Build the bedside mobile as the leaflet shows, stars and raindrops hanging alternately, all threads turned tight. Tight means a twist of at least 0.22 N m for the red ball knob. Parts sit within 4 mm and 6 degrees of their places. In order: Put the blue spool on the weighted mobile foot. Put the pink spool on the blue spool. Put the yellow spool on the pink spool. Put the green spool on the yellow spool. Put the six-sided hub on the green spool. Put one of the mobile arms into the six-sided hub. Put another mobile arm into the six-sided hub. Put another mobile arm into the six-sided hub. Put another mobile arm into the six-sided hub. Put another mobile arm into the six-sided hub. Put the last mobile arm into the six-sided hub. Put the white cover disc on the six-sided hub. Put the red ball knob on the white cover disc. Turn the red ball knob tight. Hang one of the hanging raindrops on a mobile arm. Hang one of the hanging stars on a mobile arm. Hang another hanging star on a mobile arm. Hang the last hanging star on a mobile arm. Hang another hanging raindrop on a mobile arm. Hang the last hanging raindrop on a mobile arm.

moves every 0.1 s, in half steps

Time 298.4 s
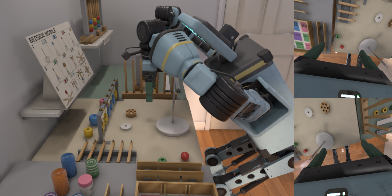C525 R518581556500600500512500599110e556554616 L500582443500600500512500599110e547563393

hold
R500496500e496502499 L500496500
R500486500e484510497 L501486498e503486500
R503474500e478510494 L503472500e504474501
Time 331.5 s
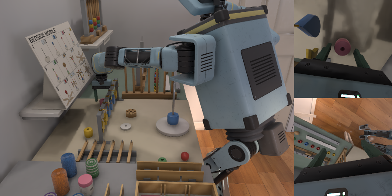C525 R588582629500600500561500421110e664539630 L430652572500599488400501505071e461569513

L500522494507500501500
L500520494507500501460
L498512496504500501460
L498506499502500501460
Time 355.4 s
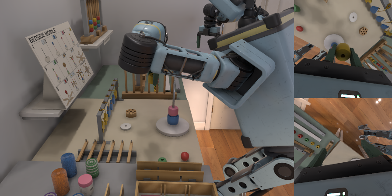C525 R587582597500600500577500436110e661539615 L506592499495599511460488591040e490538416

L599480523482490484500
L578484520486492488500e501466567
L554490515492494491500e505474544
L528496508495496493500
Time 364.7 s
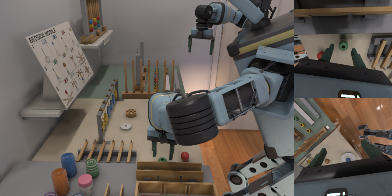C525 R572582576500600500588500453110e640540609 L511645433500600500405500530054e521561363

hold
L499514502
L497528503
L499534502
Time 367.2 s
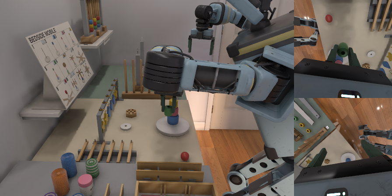C525 R572582576500600500588500453110e640540609 L519612470500600499405500530032e507543395

L517434575
L517436575
L517434575
L518436574
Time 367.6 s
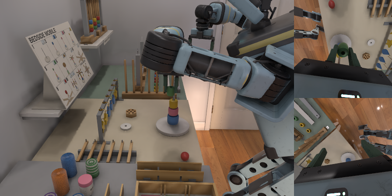C525 R572582576500600500588500453110e640539609 L523599485500600500405500531032e506535412

L516442570
L512454556
L508468536
L503484518
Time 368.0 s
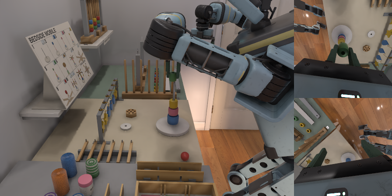C525 R572582576500600500588500453110e640539609 L526587499500600500405500531032e508530424

hold
hold
hold
hold
L507500517500500500508
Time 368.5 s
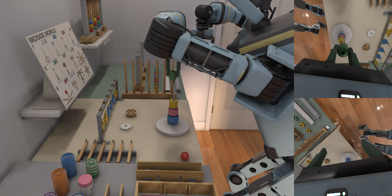C525 R572582576500600500588500453110e640539609 L526586500500600500405500531032e509530424

L515502532
L517506533e510492538
L510510525
L505514512
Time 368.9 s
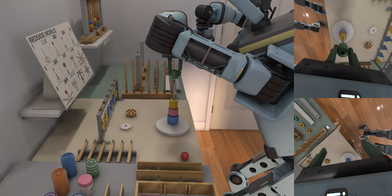C525 R572582576500600500588500453110e641539609 L529588506500600499405500531033e510529431

L500522503
L500526500
L500528500
L500538500
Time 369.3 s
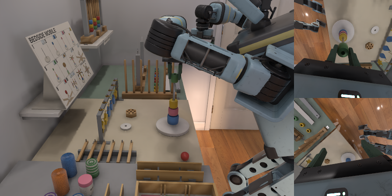C525 R572582576500600500588500453110e640539609 L529593506500600500405500530033e509532432

L500548500502500501500
L500546500510500498500
L500538500519500493500
L500534500530500489500
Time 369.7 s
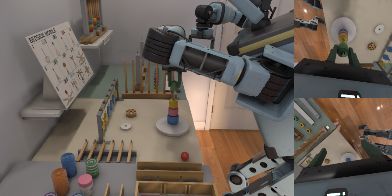C525 R572582576500600500588500453110e641539609 L529603507502600507405500531033e506538429

L500534500540500487500
L500536500544500485500
L500534500543500487500e490554420
L500530500533500489500
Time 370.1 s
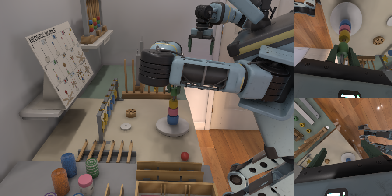C525 R572582576500600500588500453110e641539609 L529610507512592538405500530033e503549412

L501526498522500493500
L500522500511500496500
L500518500504500498500
L500512500
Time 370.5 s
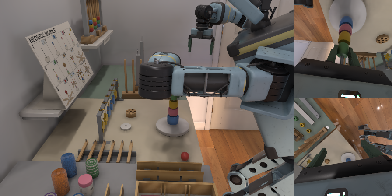C525 R572582576500600500588500453110e641539609 L529615507515587548405500530033e503556406

hold
hold
hold
L500500500500500500517
hold
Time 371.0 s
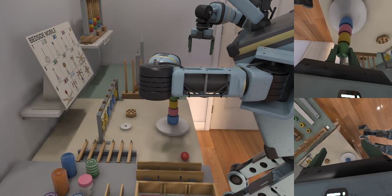C525 R572582576500600500588500453110e640539609 L529616507515587548405500530038e503556406

hold
hold
L500496497
L496480489
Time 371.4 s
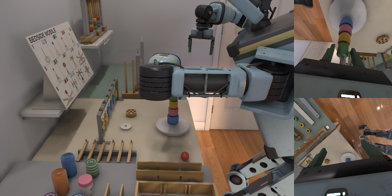C525 R572582576500600500588500453110e640539609 L529615507515587548405500530049e503556406

L493464481500500500528
L486456477497500500500
L473458476492502501500
L449470485486504501500
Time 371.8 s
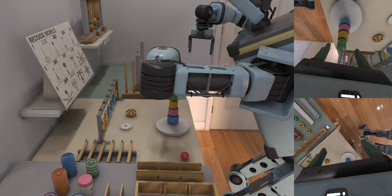C525 R572582576500600500588500453110e640539609 L526607502515588545405500531077e504552401

L435482496482502503500e500478521
L433494516478496504500e498474546
L437506536478486507500
L449522556478476507500
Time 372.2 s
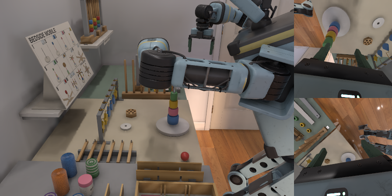C525 R572582576500600500588500453110e641538609 L511605505511594532404502527077e503547410

L462530565481470507500
L479526558483474507500
L490522542489480506500
L496512520
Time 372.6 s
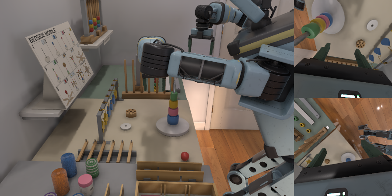C525 R572582576500600500588500453110e641539609 L506611517502598521400500509077e504547429

L499504504499496502500
hold
hold
B501500500
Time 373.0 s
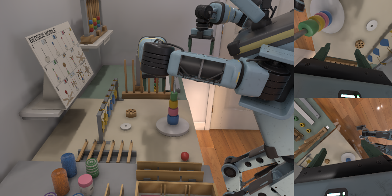C525 R572582576500600500588500453110e641539609 L506611518501598520400500507077e505547430

B510499500
B525496499
B538494499
B543494499
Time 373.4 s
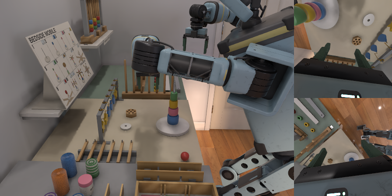C525 R562582583500600500588500453110e633539614 L496611525501598520400500507077e497546435

B539495499
B526497500
hold
hold
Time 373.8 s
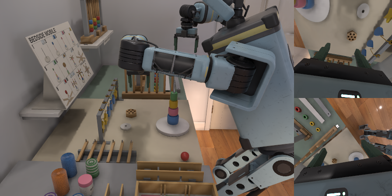C525 R554582589500600500588500453110e623539621 L488611530501598520400500507077e487547442

hold
hold
hold
hold
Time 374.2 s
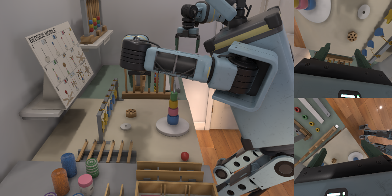C525 R555582588500600500588500453110e624539620 L488611530501598520400500507077e487547442

hold
L493518505497498500500
L481540513492494501500
L469564518487490499500
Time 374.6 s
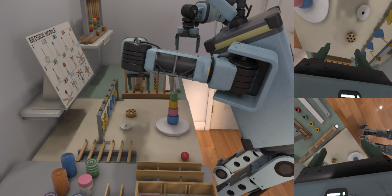C525 R555582588500600500588500452110e624539620 L486617532501599516400500504077e488549445

L462576523486488501500
L461586524486488501500
L463588524486488501500
L466588521486490501500
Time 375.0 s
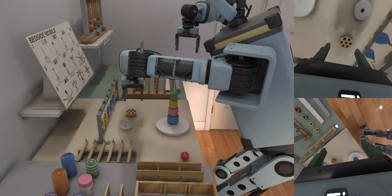C525 R555582588500600500588500452110e624539620 L477636537500600505400500495077e491560459

L471582518489492501500
L482568511492494501500
L490548505
L496524502
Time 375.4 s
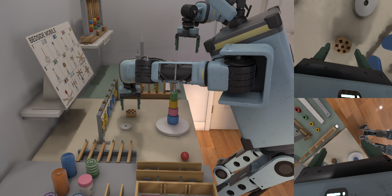C525 R555582588500600500588500453110e624539620 L474649539500600500400500491077e497570469

hold
hold
L502510501
L502522504
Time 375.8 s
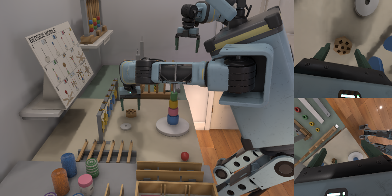C525 R555582588500600500588500453110e624539620 L474651539500600500400500492077e497571469

L502528504
L500526500
L500520500
L500516500500500500460
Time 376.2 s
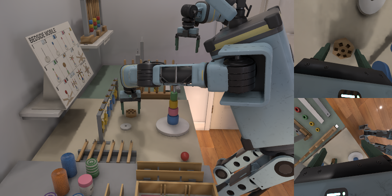C525 R555582588500600500588500452110e624539620 L474656539500600500400500492077e499575470

L500510500500500500460
L500506500500500500460
L500502500500500500460
L500502500500500500490
L500502500500500500490
L500502500500500500490
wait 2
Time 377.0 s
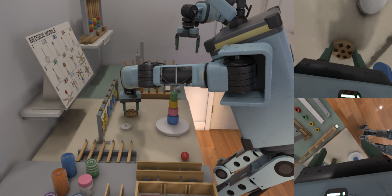C525 R555582588500600500588500452110e624539620 L474657539500600500400500491057e499576471

L500482500
L503458497
L512436486500506500500
L528426474500512500500e467436453
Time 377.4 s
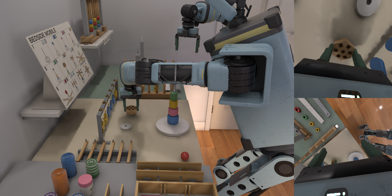C525 R555582588500600500588500453110e624539620 L475649538500600500400500493057e496570467

L540422463500516500500
L546424456498518499500
L549426453498520499500
L552428450498520499500
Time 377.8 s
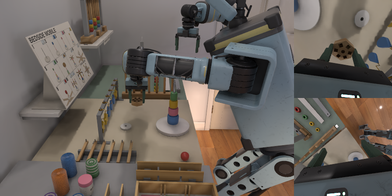C525 R555582588500600500588500453110e624539620 L485632529499600500400499507057e490556455

L553430448498522499500
L553430448498522499500
L553430451498522499500
L553430451498522499500e500450455
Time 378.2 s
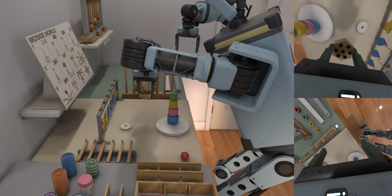C525 R555582588500600500588500452110e624539620 L496617518499600500403499523057e488546443

L555430449498522499500
L556430451498522499500
L558434452498522499500
L558434452500522500500
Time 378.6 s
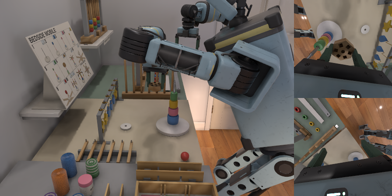C525 R555582588500600500588500453110e624538620 L509602507499600500408499539057e489536433

L561438457498522499500
L561444463500520497500e513464479
L552458474500516497500
L539474486500510497500
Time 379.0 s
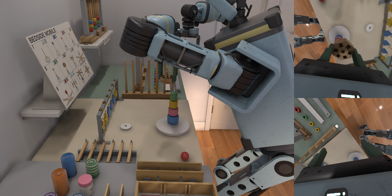C525 R555582588500600500588500453110e624539620 L521590499499600500414499552057e491529428

L521488494500506497500
hold
L500500500500500500500
L500500500
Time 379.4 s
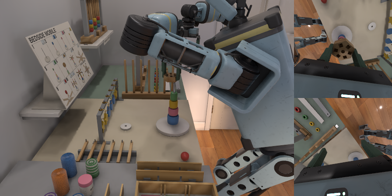C525 R555582588500600500588500452110e624538620 L524589498500600500416500554057e491528428

L502500501
L508500515
L518500529
L521500534
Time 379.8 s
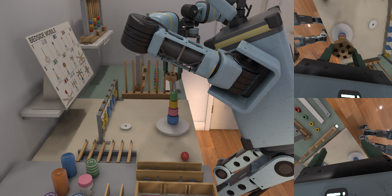C525 R555582588500600500588500453110e624538620 L526589502500600500416500554057e491528432

L519502533
L514508523
L508514512
L502518504
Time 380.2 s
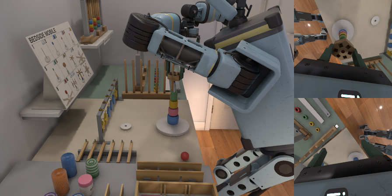C525 R555582588500600500588500453110e624538620 L529591506500600500416500554057e492528438

L502520501
L500522500e502500504
L500526500e500504506
L500538500
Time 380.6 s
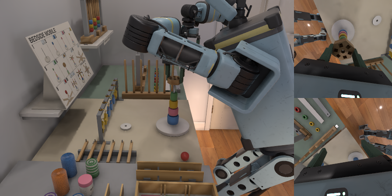C525 R555582588500600500588500453110e624539620 L529596507500600500416500554057e492529439

L500550500
L500548500
L500536500
L500524500
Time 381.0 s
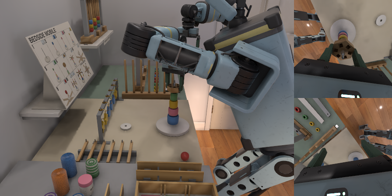C525 R555582588500600500588500452110e624539620 L529606506500600500416500554057e490535441

L500516500
L500508500
hold
hold
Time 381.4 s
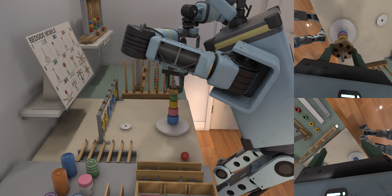C525 R555582588500600500588500452110e624539620 L529607507500600500416500554057e490536442

L500500500499500502517
hold
L500500500500500500500
hold
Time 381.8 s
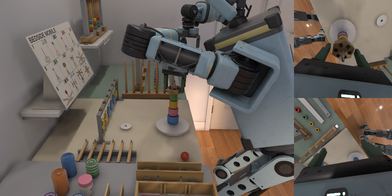C525 R555582588500600500588500452110e624539620 L529607507499600500416499554074e490536442

L500496500
L500476500
L500452500
L500434500
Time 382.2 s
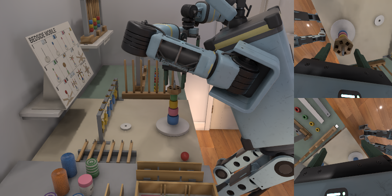C525 R555582588500600500588500452110e624539620 L529600506499600500416499554074e490533441

L500428500500498500500e513460488
L497442495500492500500e512464484
L491462489500484500460
L483486477500466500460
